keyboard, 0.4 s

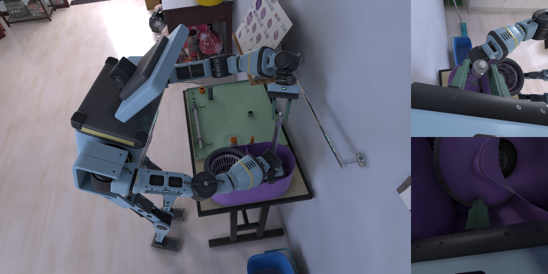R 210 1156 653, 8 99 11, 98 -9 15, 0. L 223 784 717, -15 70 -70, -98 -1 21, 37. Base. Camera 1959, -6 77 63, 100 7 0

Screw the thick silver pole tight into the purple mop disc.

L> a1 r2 i1 q26
